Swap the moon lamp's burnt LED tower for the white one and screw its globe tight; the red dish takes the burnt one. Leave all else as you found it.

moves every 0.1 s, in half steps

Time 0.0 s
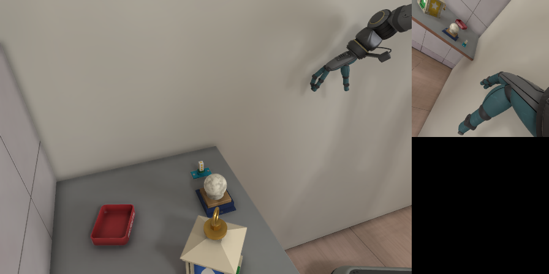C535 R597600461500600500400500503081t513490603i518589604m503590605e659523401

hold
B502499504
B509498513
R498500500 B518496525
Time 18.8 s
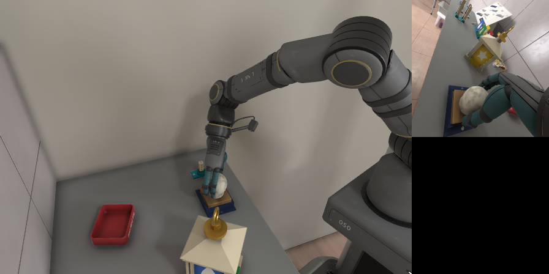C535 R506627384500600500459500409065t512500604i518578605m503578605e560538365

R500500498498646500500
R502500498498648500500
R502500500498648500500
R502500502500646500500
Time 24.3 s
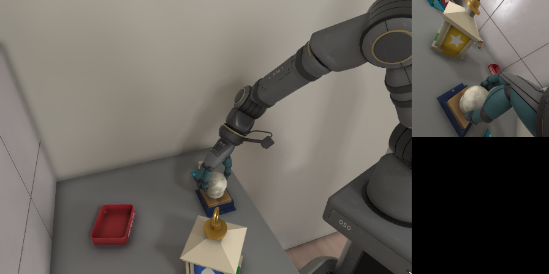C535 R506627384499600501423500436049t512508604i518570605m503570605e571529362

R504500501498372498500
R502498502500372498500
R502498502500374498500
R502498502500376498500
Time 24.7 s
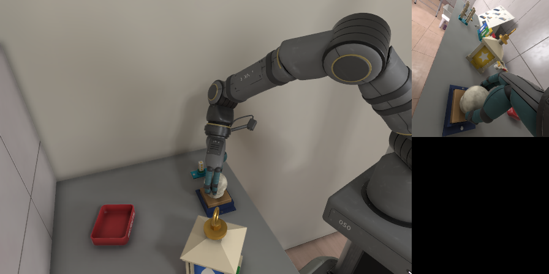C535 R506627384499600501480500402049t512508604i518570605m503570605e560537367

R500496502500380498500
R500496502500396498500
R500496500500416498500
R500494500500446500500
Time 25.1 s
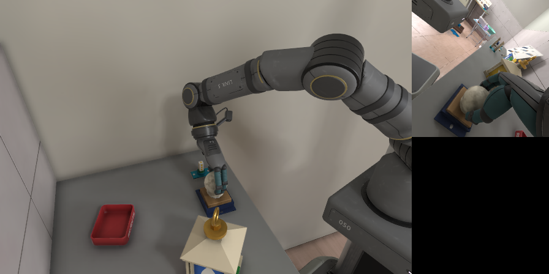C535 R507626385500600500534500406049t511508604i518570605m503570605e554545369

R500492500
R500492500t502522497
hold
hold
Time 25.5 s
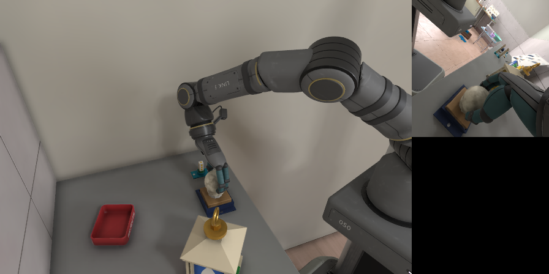C535 R507625385500600500541500409049t511508604i518570605m503570605e553547368

hold
hold
R500488498t502519498i499488499
R500474498t502518498i499489499m500494499
R498454498500506500500t502517498
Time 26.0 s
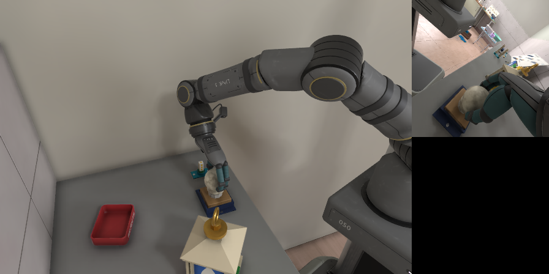C535 R507623385499600500541500409050t512508604i517570605m503570605e553546368

R492442502500512498500i500490499
R475446507500530498500t501516499m501495499
R454460513500550498500
R430480518500574500500t501515499
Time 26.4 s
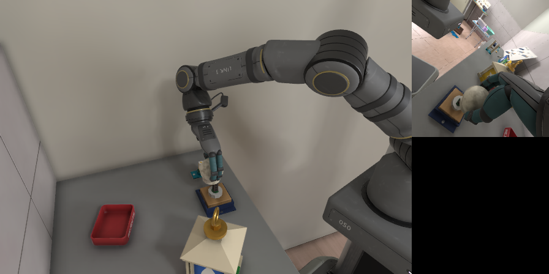C535 R502616386500600500525500403050t512507604i518570605m504570605e555544369

R415494522500592500500
R405502524500602500500i499491499
R399506526500608500500
R399514526500610500500
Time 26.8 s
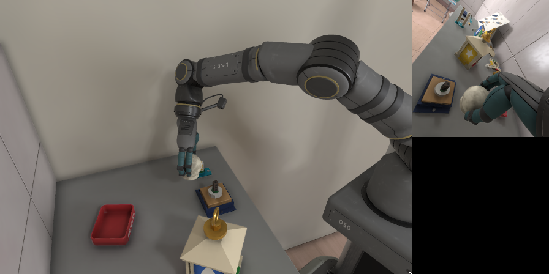C535 R488616389501600500474501404050t512507604i518570605m504570605e553547372

R403524525500612502500
R420546519500610502500
R440566516500606502500
R463576511500586500500
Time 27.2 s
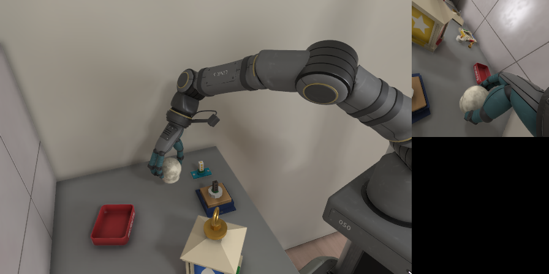C535 R476623392501600499426501433050t512507604i518570605m504570605e552548369

R481576506502560500500
R493566503502534500500
R498552500
R500534500
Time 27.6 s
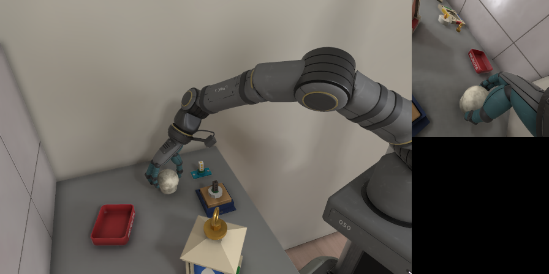C535 R475633393502600499414501449050t512507604i518570605m504570605e551550367

R500520500
hold
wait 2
Rt500511500i500493500m500496500
R500502498500498500500t500504500i500498500m500499500
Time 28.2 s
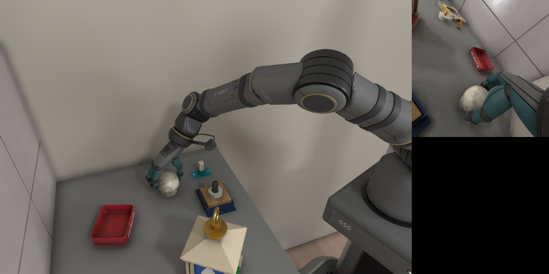C535 R475635393502600500414501449050t512507605i518570605m504570605e550551367

Rt500499500i500501500m500501500
Rt500499500i500501500m500501500
R500500500t500498500i500502500m500502500
R500498500t500498500i500503500m500503500
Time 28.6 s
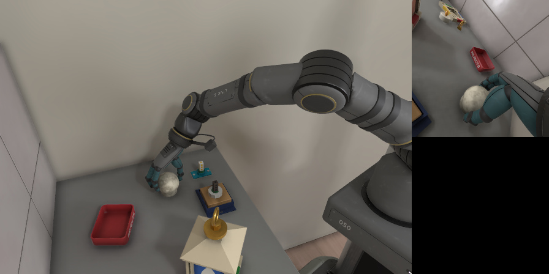C535 R475635393502600500414501449055t512505605i518572605m503572605e550551367

R500488500t500495500i500506500m500506500
R500474500500502500500t500493500i500509500m500509500
R500450500500504500500i500507500
R502430500
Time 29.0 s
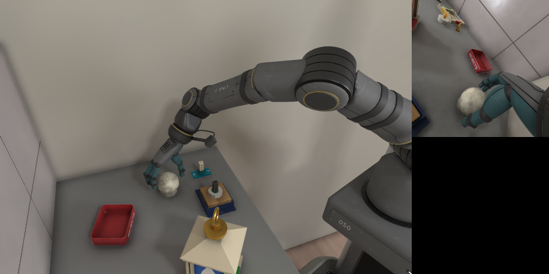C535 R475631393502600500414501449070t512498605i518580605m503580605e551550366

R511424496500506502500
R527430493500508502500
R552450486500512502500
R577470479500514500500
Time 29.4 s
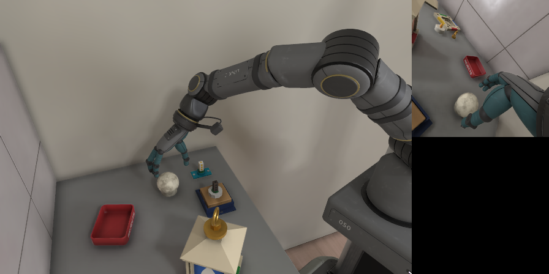C535 R479621392500600500411500454071t512497605i518581605m503581605e556542363

R603486472500516500500
R620498465500518500500
R620502467500516500500
R608504467500514500500
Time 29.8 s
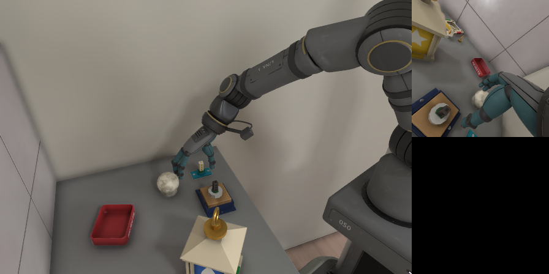C535 R496620387499600500408499462071t512497605i518581605m503581605e569530360

R583504476500510498500
R558504483
R533504490
R515502495
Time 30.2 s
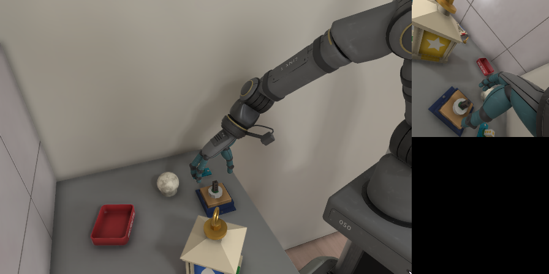C535 R506620385500600500406500465071t512497605i518581605m503581605e578525360

hold
hold
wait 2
Ri499501500m500495499
Rt501497500i498504500m500477493
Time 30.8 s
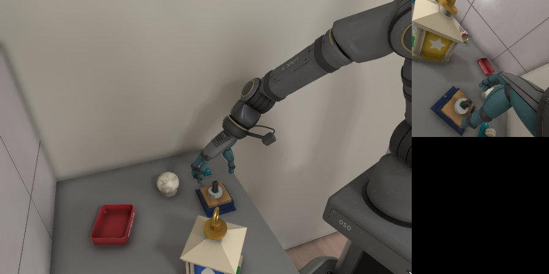C535 R506620384500600500406500465070t512497605i518581605m503578605e578524360

Rt501494499i496507499m501460475
Rt501493499i496507499m502462462
Rt500495499
hold
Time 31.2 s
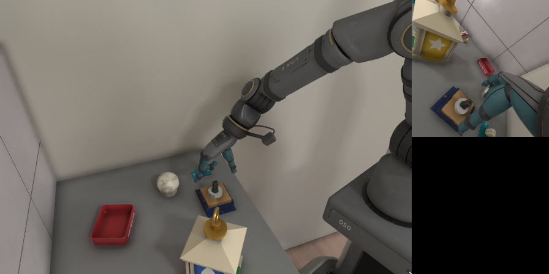C535 R506620384500600500406500465060t513490603i514588604m505537569e578524360

Rm500498494
Rm500500495
R500502500t500502501i499497501
R500510500t500508501i499492501
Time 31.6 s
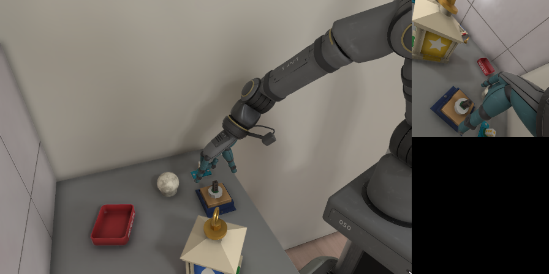C535 R506620385500600500406500465058t513490604i513586605m505537563e578524360

R500522500500502500500t500511501i500488501
R500532500t500512501i500489500
R500538500i500490499
R500534500500502500500t500506499i500490499
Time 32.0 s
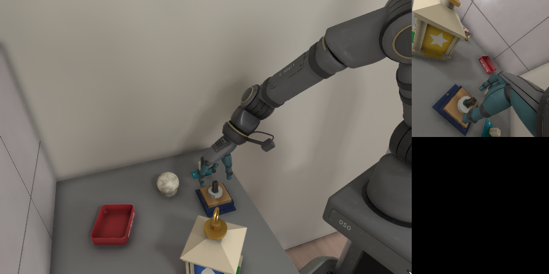C535 R506625385500600500406500466038t513504606i513572605m505537562e576526360

R500526500t500503498i500488500
Rt500506499i500487500
Rt500510500i500493501
Rt500511500i500495500
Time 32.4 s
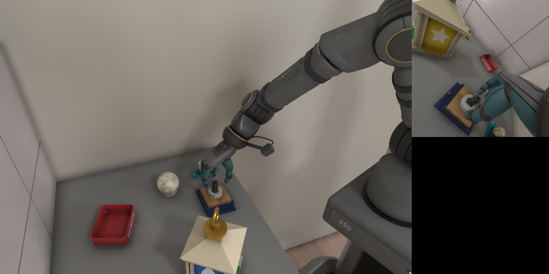C535 R506627385500600500406500466025t513511605i513560606m505537562e573527360

Rt500511500
Rt499500500i500496499
Rt500503499i501492498m500500499
Rt500503500i500497500m499500500
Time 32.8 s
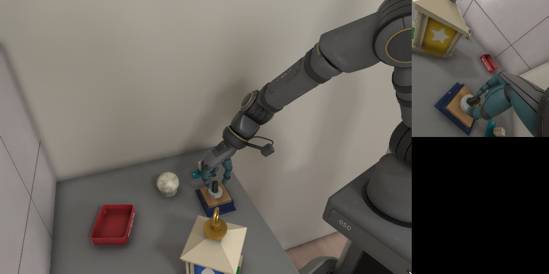C535 R506627385500600500406500466016t513516604i513554604m505537562e573527360

Rt500505500i500497501m500500501
Rt500504500m500500501
Rt500505500i500496500
Rt500505500i500494500
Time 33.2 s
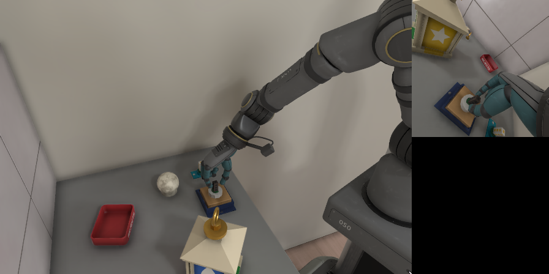C535 R506627385500600500406500466010t513522604i513552606m505537563e573527360

Ri500494500
Rt500505500i501494500
Rt500505500i501493500
Ri500499499
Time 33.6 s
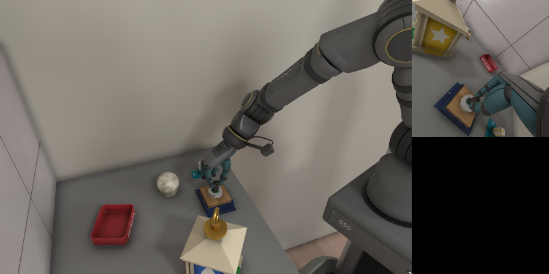C535 R506627385500600500406500466004t513526605i514548606m505537563e573527360

Rt500503499i501495498m500500499
Rt500507498i501491497m500500498
Rt500510496i502487495m500500497
Rt501510497
Rt501511496i502487495m500500497
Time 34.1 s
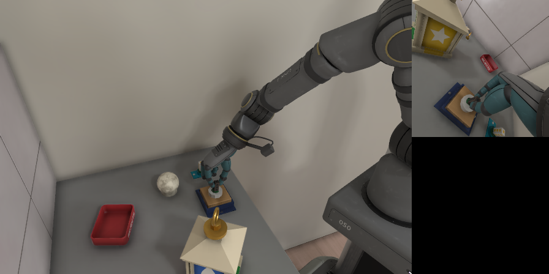C535 R506627385500600500406500466002t513526604i514546605m505537560e573527360

R500498500i502488496
R500494500m500500497
R500492500
R500492500
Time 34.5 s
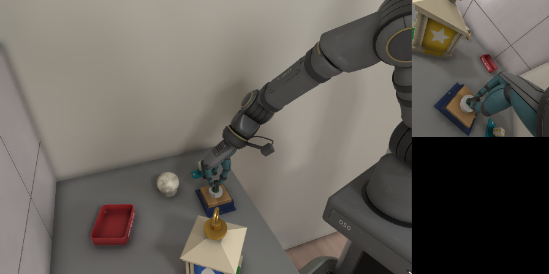C535 R506627385500600500406500466002t513527604i513546606m505537557e574527360

R500492500t501511497i502487495m500500497
R500492500
R500490498
R500490498m500500498
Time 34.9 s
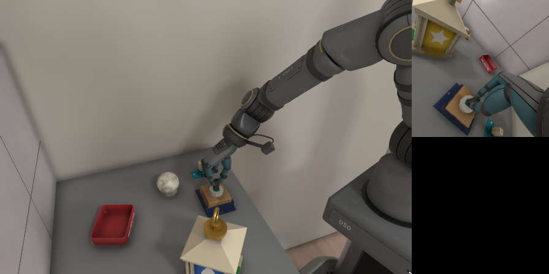C535 R506626385500600500406500466002t513526604i514546606m505537555e575526360

R498488498
hold
R498494500
hold
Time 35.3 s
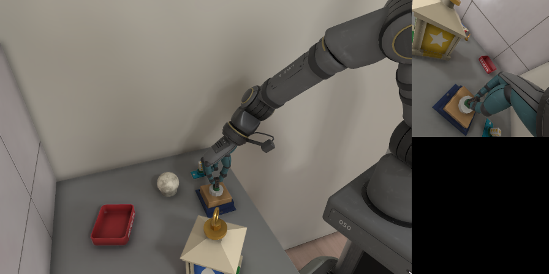C535 R506625385500600500406500466002t513526604i514546606m505537553e575526360

R500498500
hold
hold
hold
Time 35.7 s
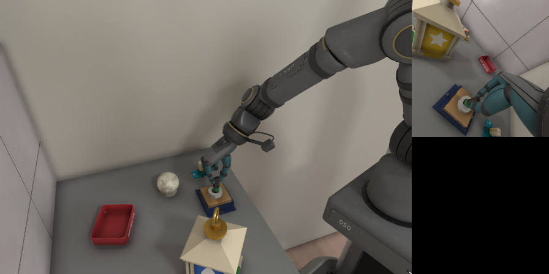C535 R506624385500600500406500466002t513526604i514546606m505537553e576526360

R498500498
hold
R496500499
R496500499
hold
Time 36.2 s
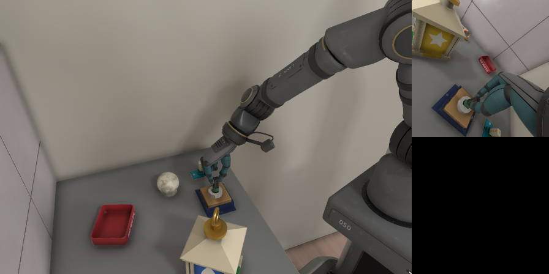C535 R506624384500600500406500466002t513526604i514546606m505537553e575526360

R498500498
hold
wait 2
R498488500
R498478498
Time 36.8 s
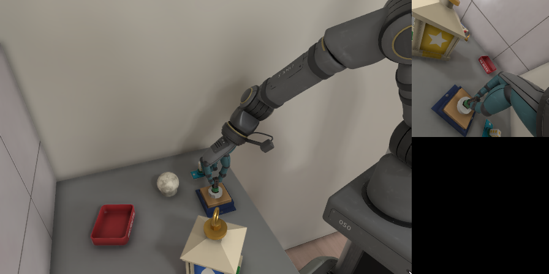C535 R505624384500600500406500466002t513526604i514546606m505537553e575526360

R489466496
R476462490
R452472483
R430486475
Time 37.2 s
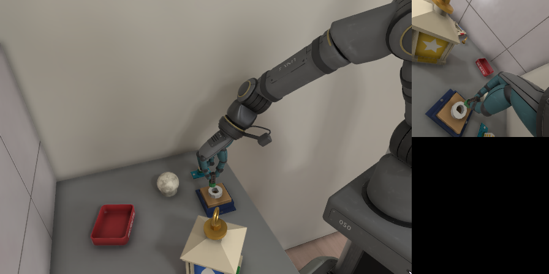C535 R503619383500600500406500466002t513526604i514546606m505537553e577525359

R404500466500498500500
R384506457
R371510452
R364510449
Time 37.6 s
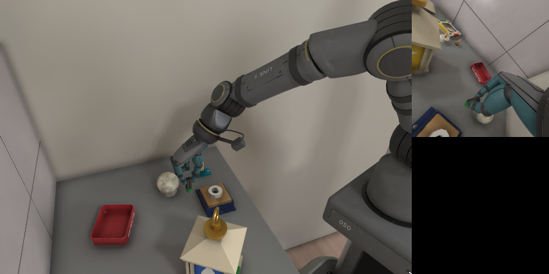C535 R487619378501600500406501465002t513526604i514546606m505537553e567532355

R360512448500498502500
R358512448
R362512447
R368512450
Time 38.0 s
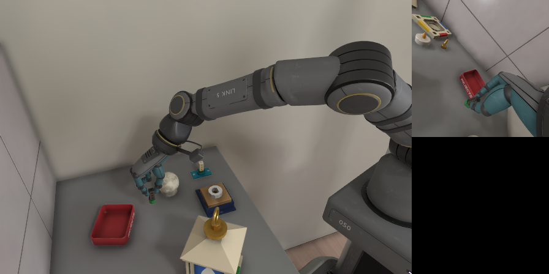C535 R465621370501600500406501465002t513526604i514546606m505537553e555545352

R385510455
R403510462
R427508471500498502500
R449506479
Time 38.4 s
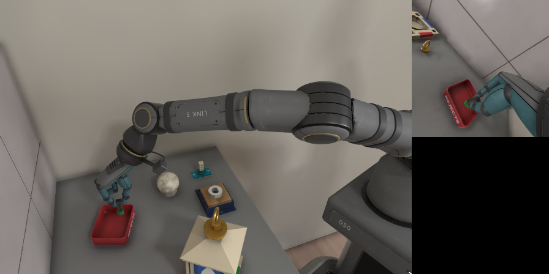C535 R449623364501600500407501464002t513526604i514546606m505537553e547561355

hold
R486500492
hold
hold
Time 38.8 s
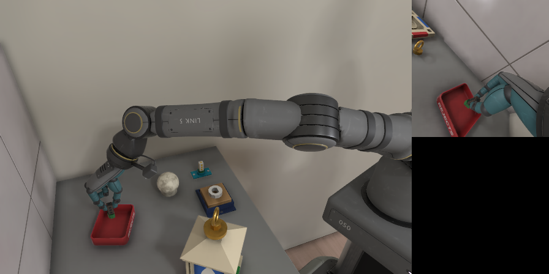C535 R446623362500600500407500464002t513526604i514546606m505537553e545565357

hold
hold
R498510500
R498522500
R498536500
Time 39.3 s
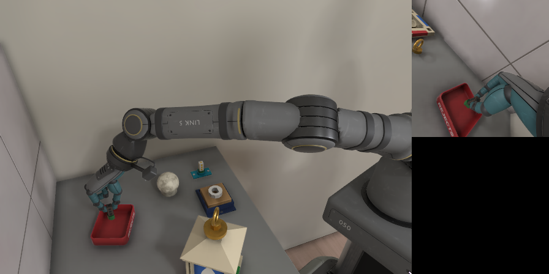C535 R445625362500600500407500464002t513526604i514546606m505537553e545566357

R496544501
R498544500
R498538500
R498526500
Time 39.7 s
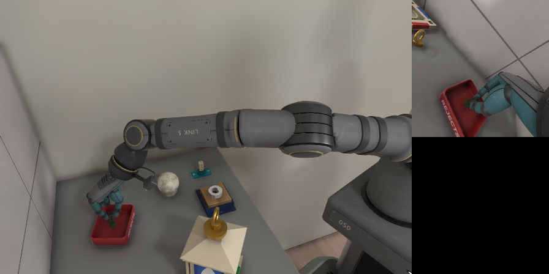C535 R445631362500600500407500464002t513526604i514546606m505537553e544569357

R498518500
hold
hold
hold
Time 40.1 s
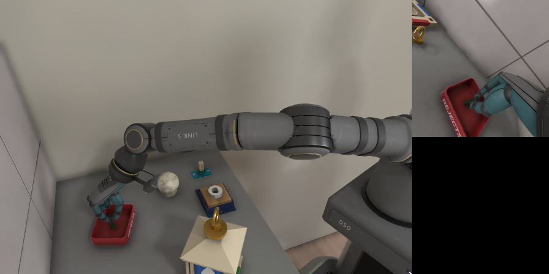C535 R445633362500600500407500464002t513526604i514546606m505537553e543571358

Rt502509498i502491497m500501499
R500500500500498500500t500503499i500497499m500501500
Rt500499500i500501500m500499500
R500498500i500501500m500499501
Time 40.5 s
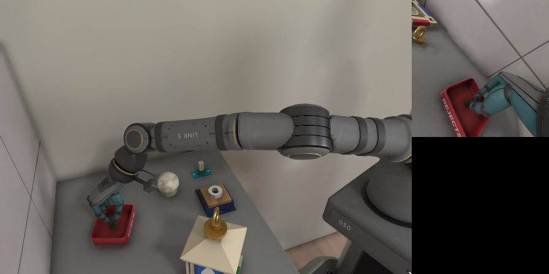C535 R445633362500600500407500463004t513525604i513547606m505537553e543571358

R500488500t500498500i500502500
R502474500500502500500t500498500i500502500
R502452500t500494500i499507499m500500501
R505434503i499509499m500500504
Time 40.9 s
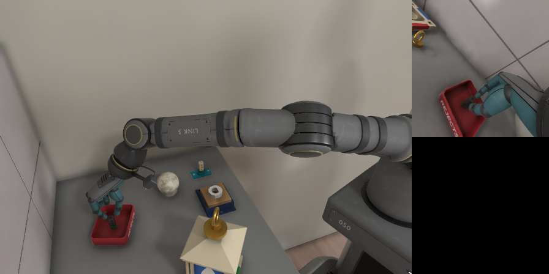C535 R445629362500600500407500464010t513522604i513551605m505537554e544569358

R513432514t500497500
R527438525t500501500i500504500m500498504
R549458545m500500505
R571476564t500502500e536414495
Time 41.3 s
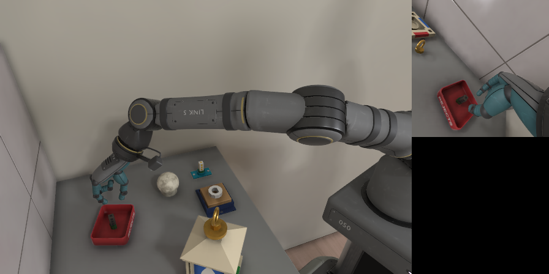C535 R449620366499600500407500464013t513521604i513557605m505536560e546561356

R591490582500502498500
R605496592500502498500
R613498599500502498500m500500501
R615500602
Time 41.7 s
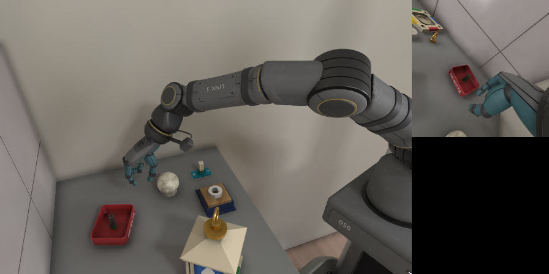C535 R464619381499600500406500465012t513522604i513557605m505536562e553548357

R616500606
R616500606500502498500
R613500602
R609502599
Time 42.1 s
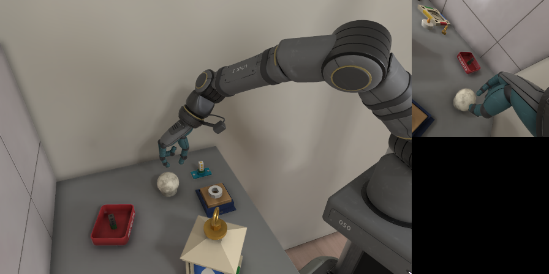C535 R482619397500600500406500466012t513522604i513557605m505536562e559539363

R594510586
R577518571
R556522550
R539524535500502500500
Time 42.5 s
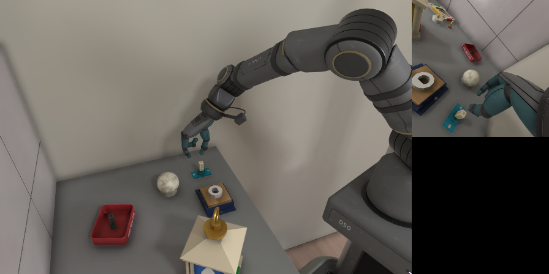C535 R494622408500600500406500466012t513522604i513557605m505536562e562536368

R525520524
R515516513
R507510507
hold
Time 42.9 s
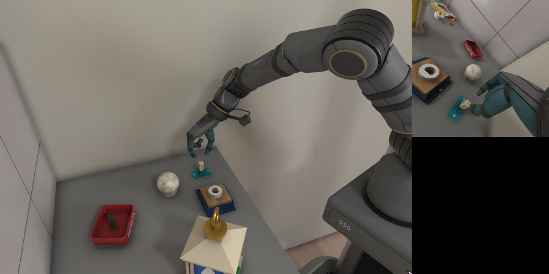C535 R496624410500600500406500467012t513522604i513557605m505536562e561536369

hold
hold
hold
R500512500
R500524500
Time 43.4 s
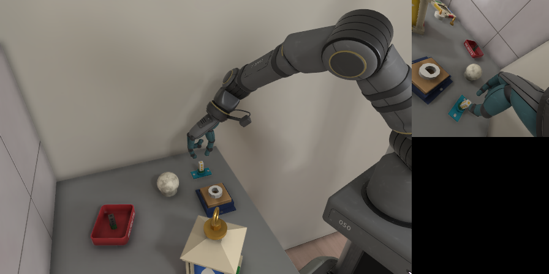C535 R496625410500600500406500467012t513522604i513557605m505536562e561537369

R500538500
R500544500
R500542498
R500534498
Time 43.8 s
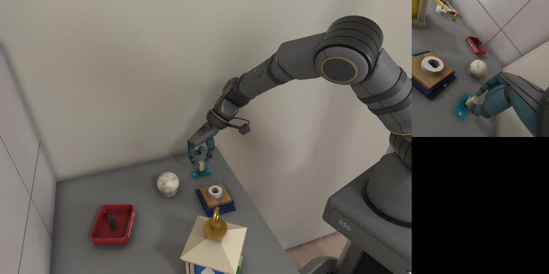C535 R496631410500600500406500467012t513522604i513557605m505536562e559539371

R500524498
hold
hold
R500502500
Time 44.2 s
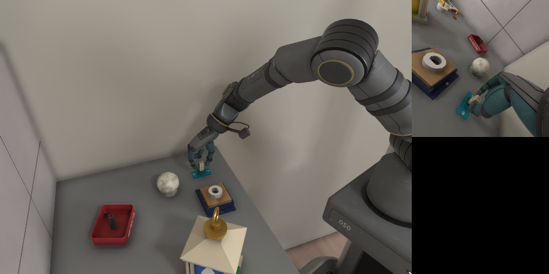C535 R496634410500600500406500467012t513522604i513557605m505536562e558540371

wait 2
Rt500505500i500496500
hold
Ri500495500
Rt500504500i500495500
